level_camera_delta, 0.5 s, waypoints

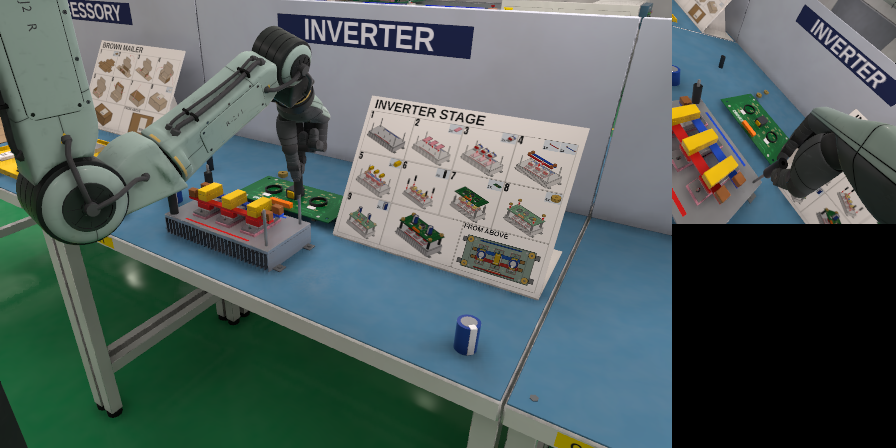R -70 352 900, 0 100 4, 23 -4 97, 4, tips 20 38 148, 22 69 150, 8 54 76, -13 51 67. Base. Camera 517, 0 46 89, 100 0 0

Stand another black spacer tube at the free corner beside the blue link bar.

R500518500500500500496t501510497i502489496m500500500r500499501 B500500500
